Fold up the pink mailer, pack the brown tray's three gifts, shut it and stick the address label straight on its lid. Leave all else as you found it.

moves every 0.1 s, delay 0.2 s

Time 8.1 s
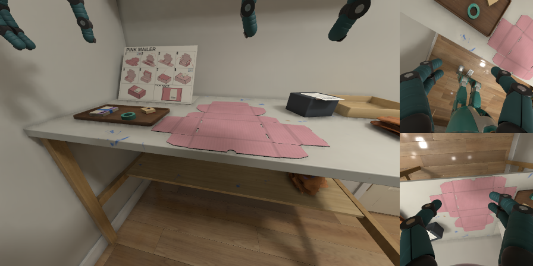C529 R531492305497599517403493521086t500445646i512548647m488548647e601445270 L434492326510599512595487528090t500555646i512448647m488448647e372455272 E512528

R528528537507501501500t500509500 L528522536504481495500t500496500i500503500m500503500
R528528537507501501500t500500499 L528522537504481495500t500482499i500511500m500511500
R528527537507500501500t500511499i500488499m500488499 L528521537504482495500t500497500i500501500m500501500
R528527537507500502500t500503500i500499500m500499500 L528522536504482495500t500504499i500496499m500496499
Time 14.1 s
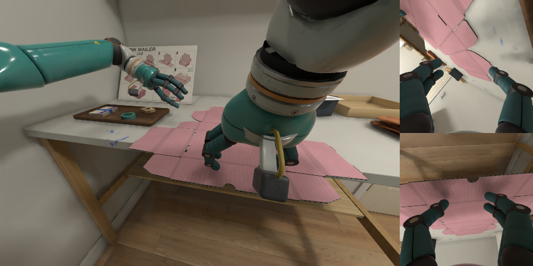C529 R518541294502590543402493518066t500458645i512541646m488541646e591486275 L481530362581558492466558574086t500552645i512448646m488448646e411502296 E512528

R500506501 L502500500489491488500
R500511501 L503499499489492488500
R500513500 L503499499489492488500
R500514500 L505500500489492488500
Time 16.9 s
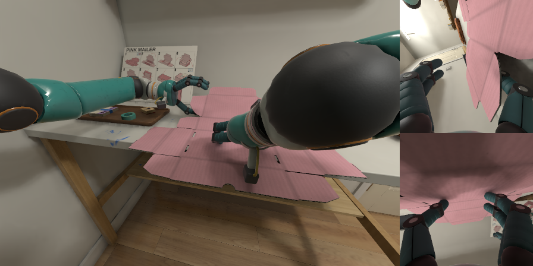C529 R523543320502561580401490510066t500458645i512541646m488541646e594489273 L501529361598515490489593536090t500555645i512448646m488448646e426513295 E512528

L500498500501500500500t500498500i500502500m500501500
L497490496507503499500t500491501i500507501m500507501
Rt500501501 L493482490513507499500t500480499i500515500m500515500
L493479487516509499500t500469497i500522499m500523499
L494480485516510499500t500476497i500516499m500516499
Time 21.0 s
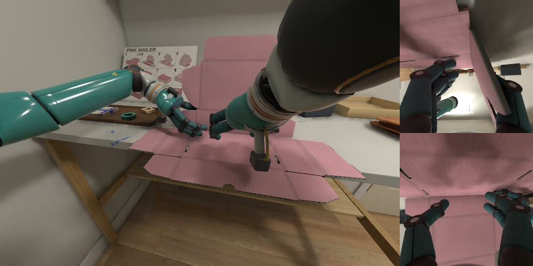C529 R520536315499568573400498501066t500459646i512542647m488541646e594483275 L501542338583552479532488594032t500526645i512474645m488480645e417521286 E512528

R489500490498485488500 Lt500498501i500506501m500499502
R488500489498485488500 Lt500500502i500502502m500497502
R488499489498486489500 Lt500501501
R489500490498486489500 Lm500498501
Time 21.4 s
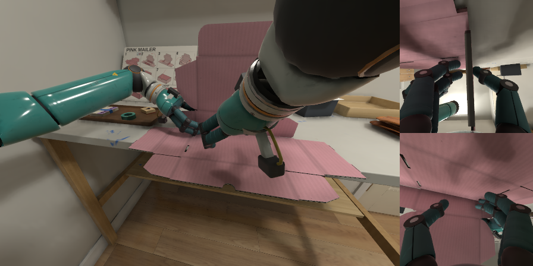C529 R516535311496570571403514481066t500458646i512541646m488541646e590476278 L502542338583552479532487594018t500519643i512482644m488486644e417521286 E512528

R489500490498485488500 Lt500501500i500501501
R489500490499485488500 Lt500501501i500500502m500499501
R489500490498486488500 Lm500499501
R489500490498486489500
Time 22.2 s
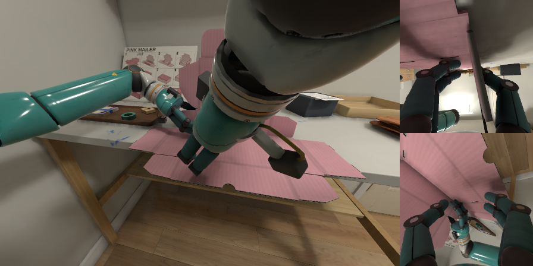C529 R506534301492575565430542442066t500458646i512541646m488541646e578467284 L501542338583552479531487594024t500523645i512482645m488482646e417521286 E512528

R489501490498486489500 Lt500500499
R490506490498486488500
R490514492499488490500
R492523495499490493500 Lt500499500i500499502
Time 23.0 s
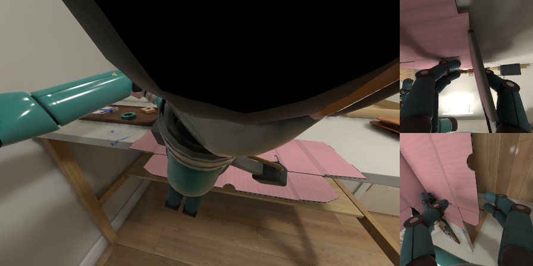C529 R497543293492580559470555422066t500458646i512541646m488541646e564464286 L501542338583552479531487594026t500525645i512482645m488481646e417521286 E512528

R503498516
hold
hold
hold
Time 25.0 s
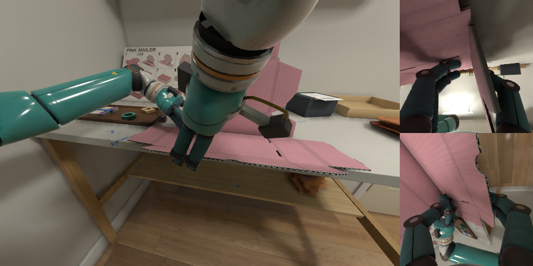C529 R501532303488582555448542426070t500458646i512541646m488548646e577458284 L501541338583552479531487594027t500526646i512483645m488481646e417520287 E512528

R511501527493513514500m500485500
R511507528493512512500m500484500
R510511528496508508500m500484499
R508513527498505504500m500484499
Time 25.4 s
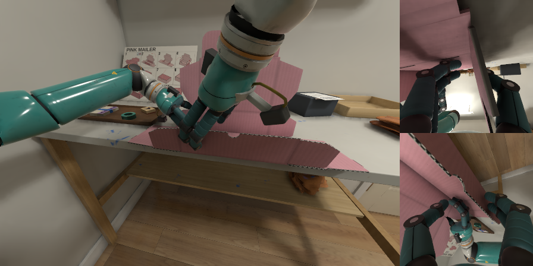C529 R505531311481585549429522434069t500458646i512541646m488547647e588460280 L502541338583552480531487594027t500526646i512483645m488481646e417520287 E512528

R505511519m500485499
R502507508
R499498491m500491499
R497490477
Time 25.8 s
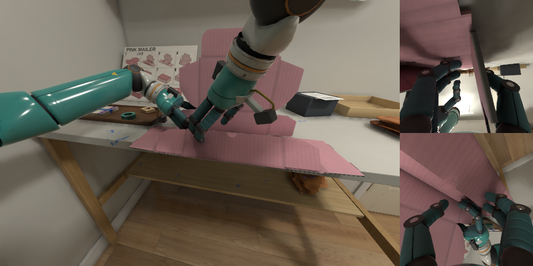C529 R507535320478585547423514438065t500458646i512541646m488539646e591464279 L502542338583552480531487594026t500526646i512484645m488481646e416521286 E512528

R494487469m500496500
R496487470500500500500m500499500
R507481480500497502500m500501501e514485491
R522477492501494504500m500503501e533480479
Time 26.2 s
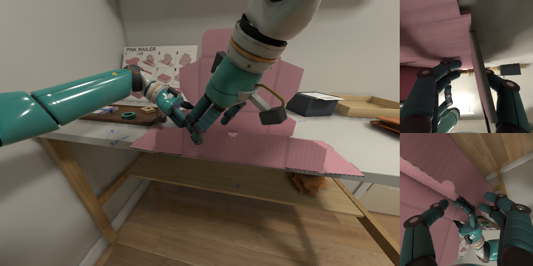C529 R506531311478585548422514439062t500458646i512541646m488532646e591463279 L502542338583552480531487594026t500526646i512484645m488481646e416521286 E512528

R537486500502491506500m500507501
R546501503501489508500m500507500
R551508505502488509500
R550508506502488509500
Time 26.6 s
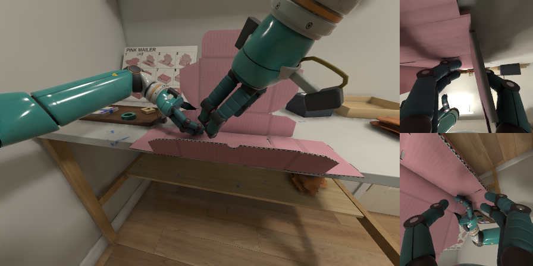C529 R514524306470583547427511433064t500458646i512541646m488535647e604457270 L502542338583552480531486594026t500526646i512484645m488481646e417521286 E512528

R544507506502489508500
R538506505502490507500m500501500e518485467
R534506505502492506500e512484475
R531504506502493505500e509492480
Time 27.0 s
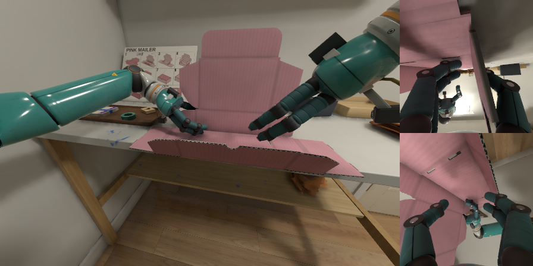C529 R535527307452577542438504421066t500458646i512541646m488540647e624456248 L501542338583552480531487594026t500526646i512484645m488481646e416521286 E512528

R529505505502494504500e510507481
R528504505502494504500e511518480
R529507505501493505500e511526480
R534507511502491505500
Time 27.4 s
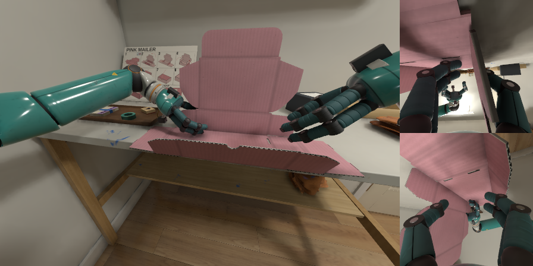C529 R547528309442572539446502416066t500458646i512541646m488541647e629453238 L502542338583552480531487594026t500526646i512484645m488481646e417521286 E512528

R535511516502491506500
R525515528502494505500e498537507
R514517536e492540518
R506513526500499500500e493526514
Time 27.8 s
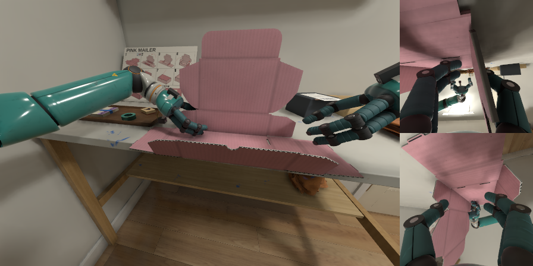C529 R562532312432566532457500410066t500458646i512541646m488541647e632465232 L501542338583552480531486594026t500526646i512484645m488481646e417521286 E512528

R502504510
hold
hold
R486505501e498508503
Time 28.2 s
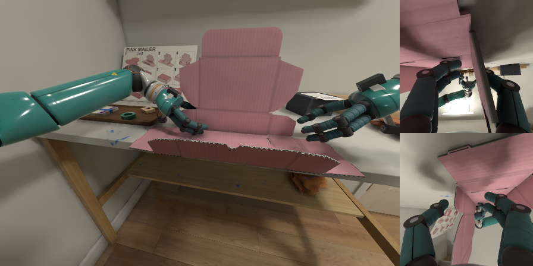C529 R566536322430564531459500409066t500458646i512541646m488541647e630475237 L502542338583552480531487594026t500526646i512484645m488481646e417521286 E512528

R474507500500499500500e496511506
R476505489
R483500479
R480500476
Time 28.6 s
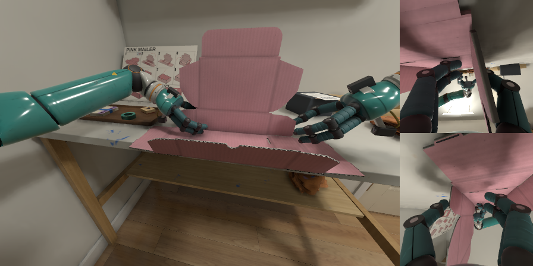C529 R560538322430564531460500408066t500458646i512541646m488541647e629478239 L501542338583552480531487594026t500526646i512484645m488481646e416521286 E512528

R474499480t500502500
R469498490
R466498498e492495518
R464498505
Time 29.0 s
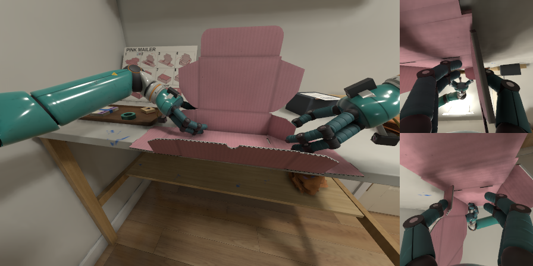C529 R551537313430564531460500408067t500457646i512541646m488541647e630475236 L501542338583552480531487594026t500525646i512484644m488481646e416521286 E512528

R470499508t500502500
R501502505
R535503499
R552504494e515500468
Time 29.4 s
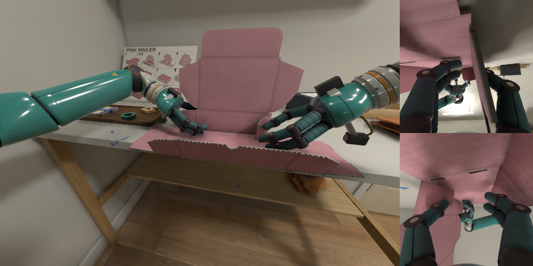C529 R537537314430564531460500408066t500458646i512541646m488541647e626474244 L502542338583552480531487594026t500526646i512484645m488481646e417521286 E512528

R552505491t500499500e514497468
R550506487e512496468
R546507482e511499466
R534506475e509500465
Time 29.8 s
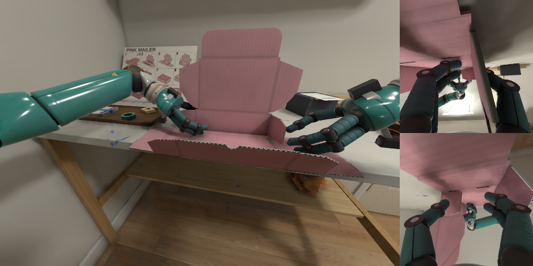C529 R555538311430564531460500408065t500459646i512541646m488541647e632474233 L501542338583552480531487594026t500526646i512484645m488481646e416521286 E512528

R519506468e507499467
R503503466e506496468
R490503468e504498474
R479502484e501506490
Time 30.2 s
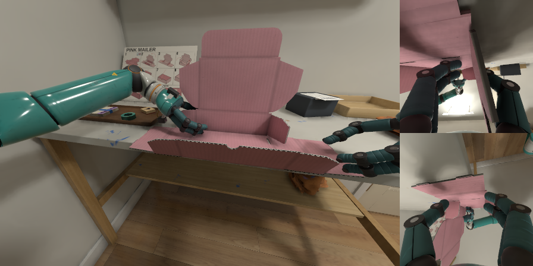C529 R570540300430564531460500408066t500458646i512541646m488541647e636474218 L501542338583552480531487594026t500526646i512484645m488481646e416521286 E512528

R472500503
R476499518
R485498526
R493497530
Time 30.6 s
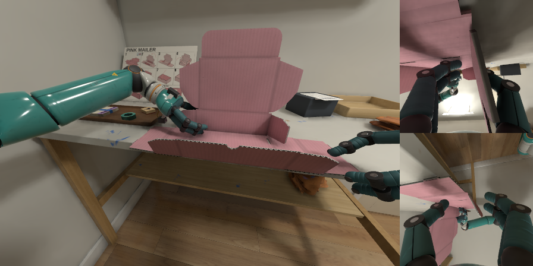C529 R564541292430564531460500408066t500458646i512541646m488541647e636476214 L501542338583552480531486594026t500526646i512484645m488481646e417521286 E512528

R495495532t500496500i500504500m500504500
R489494529500499500500t500487500i500512500m500513500
R479494524500497500500t500480500i500520500m500524499e490508528
R473496517500494500500t500480500i500521500m500529497e489507528
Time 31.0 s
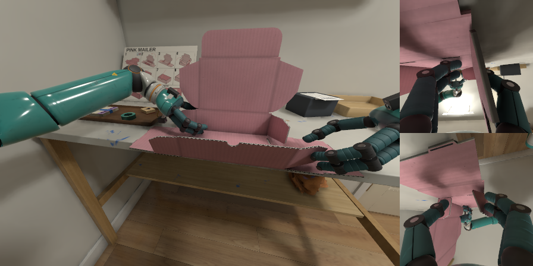C529 R558539305430564530460500408068t500458646i512542646m488543647e633482224 L501542338583552480531487594026t500526646i512484645m488481646e417521286 E512528

R471497511500493500500t500486500i500515500m500525496
R472499507500494500500t500491500m500516497
R475500505500494500500m500508498
R476500504500494500500t500498500m500501500
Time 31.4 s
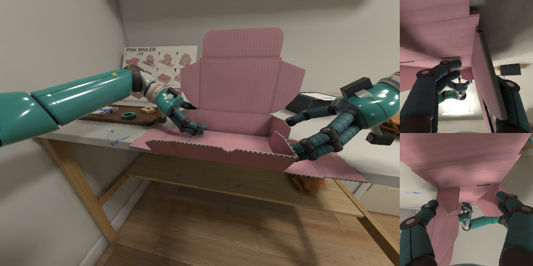C529 R549537312428564525467500406112t500437646i512563647m488569646e629485235 L501542338583552480531487594026t500526646i512483645m488481646e416521286 E512528

R476500503500493500500t500506501m500498501
R479500502500492500500t500511502m500497502
R481501501501492501500t500517504i500495501m500490504
R486500501t500524506i500489503m500484506 Lt500502500i500489504m500496500
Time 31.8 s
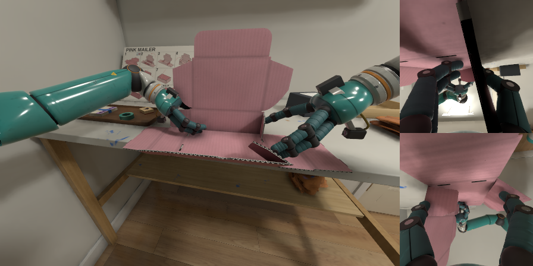C529 R540537314427565520473500404126t500422643i512567647m488578644e625488242 L501542339583553480531487594024t500525645i512487643m488481646e416520286 E512528

R489500500t500532506i500483503m500479506 L502508498500500500500t500503500i500485504m500492500
Ri500486502m500484504 Lt500502500i500486504m500494500
R488502497t500523504i500493501m500492502 Lt500503500i500482505m500495500
Rt500513503i500502500m500501500 Lt500502500i500482505
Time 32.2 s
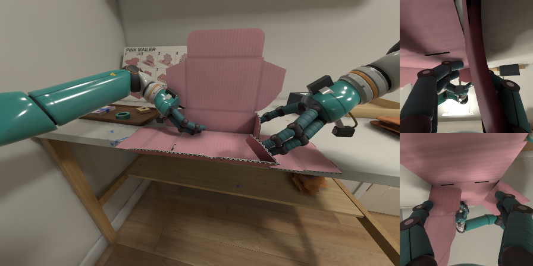C529 R538537315426564519475500403119t500428644i512560648m488567649e623489244 L500542339583552480531486594025t500525645i512487642m488479646e415521286 E512528

R489503497t500508502i500506500m500505499 Li500480506
R501502496t500505501i500508499m500506498e499501502 Li500478506
R514502495t500498500i500511498m500509497e503498495 Li500476506
R526503495t500490500i500517497m500514496 Li500475506
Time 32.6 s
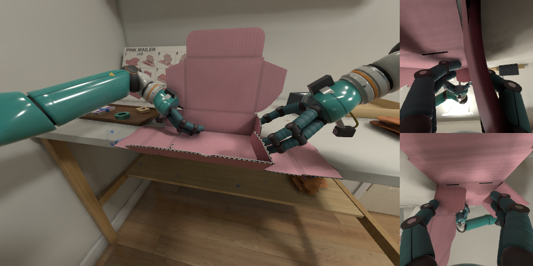C529 R538537315426564520475502403101t500438647i512554650m488557651e624489243 L500542339583552481530486594033t500528645i512483642m488473646e415521286 E512528

R532503494t500485498i500515497m500512497 Li500473506
R531506492t500490498m500508498 Li500472506
R528507493t500495499i500504499 Li500472506
R517505496 Li500472505
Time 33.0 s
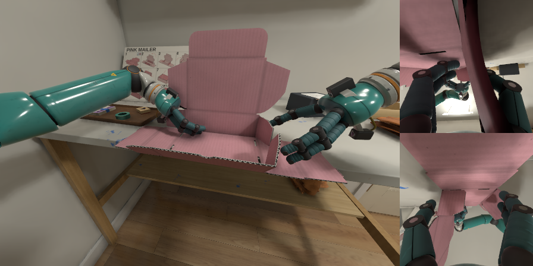C529 R547538312425564516479501402124t500430647i512570647m488571647e627488238 L501542339583552480531486594035t500528645i512479644m488473646e416521286 E512528

Li500471505
Li500471504
Li500470504
hold
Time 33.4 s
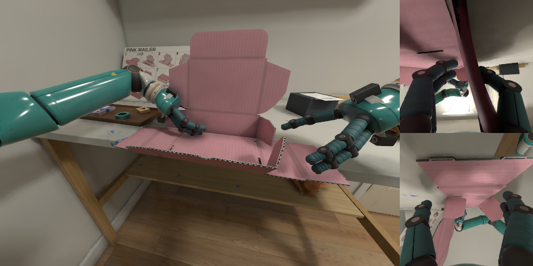C529 R554539310425564516480500402126t500425646i512574646m488574647e628488234 L501542339584551480531486594036t500528645i512477645m488473646e416521286 E512528

Rt500496497i500504498m500505498 Li500470504
Rt500487492i500514493m500515493
Rt500479485i500522487m500523487 Li500469503
Rt500478483i500523484m500523484
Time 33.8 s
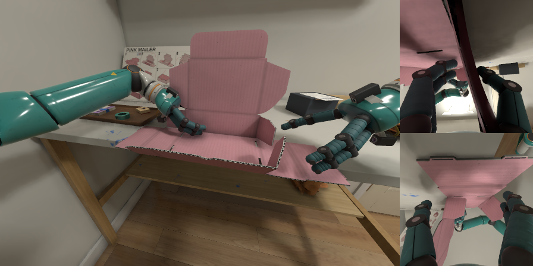C529 R554539310425564516480500402126t500424645i512575646m488575646e628488234 L501542339584551480531486594037t500528645i512476646m488473646e417520286 E512528

hold
Li500469502
hold
hold
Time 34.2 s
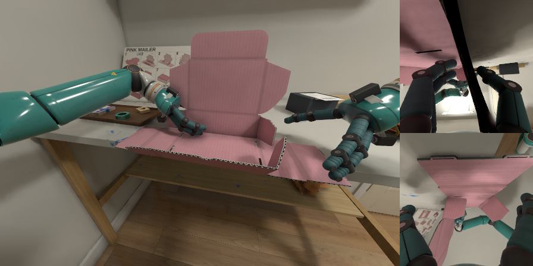C529 R554539310425564516480500402126t500400628i512599631m488599631e628488234 L501542339584551480531486594037t500528645i512475646m488473646e417520286 E512528

R484506495500502501500 Li500468502
R467512491500503503500e497507502
R460514490500503503500
R463510494501503503500t500504504i500495503m500495503 Li500468502
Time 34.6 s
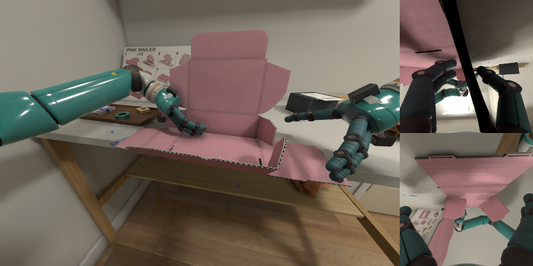C529 R552540309425564517479500402126t500398626i512600630m488602629e628489234 L501542339584551480531486594038t500528645i512474646m488473646e417520286 E512528

R469506499500502502500t500512510i500487508m500487508
R476502503t500512510i500487508m500487508 Li500467501
R488499505t500514510i500489507m500488508
R496498503t500501501i500488508m500502499
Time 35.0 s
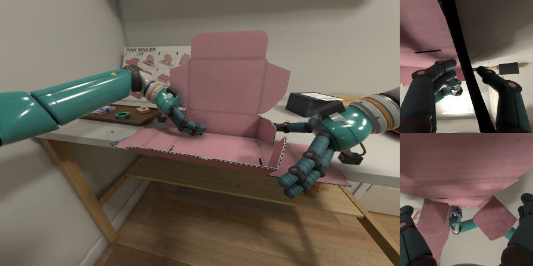C529 R537545306423560520475500403126t500400628i512597632m488599631e625493237 L501542339584551480531486594038t500528645i512474647m488473646e417520286 E512528

R500497503501500501500i500489507
R500497503i500489506
R501497504i500488504m500502498
R502497504t500505503i500499500 Li500471501
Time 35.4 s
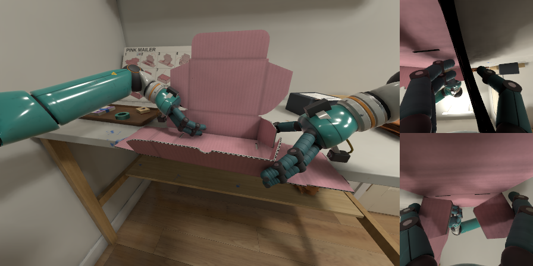C529 R533544308423560521474500403126t500408635i512580643m488592635e624494239 L501542339584551480531486594039t500528645i512471647m488473646e417520286 E512528

R501497504500500501500t500509505i500497501m500497502 Li500471502
R501498505t500512507i500493503m500494504 Li500472502
R500498504t500510505i500490504m500493504
R499498504t500508504i500487505m500493503 Li500473502
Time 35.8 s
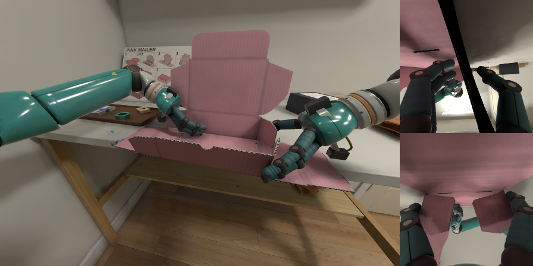C529 R533543309422559521475500403126t500411637i512578644m488594634e624494240 L501542339584551480531486594039t500528645i512471647m488473646e417520286 E512528

R498498504i500485506m500495503
R498497504
R497497505i500484506 Li500474502
R497497505i500483506m500498501
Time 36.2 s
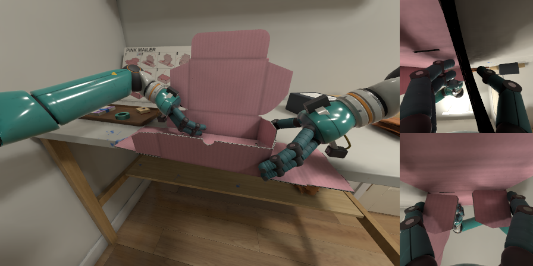C529 R533543310422559521474500403126t500417640i512579644m488585638e623494240 L501542339584551480531486594039t500528645i512471647m488473646e417520286 E512528

R497497505i500482506
hold
Li500475502
Rt500503502 Li500475503
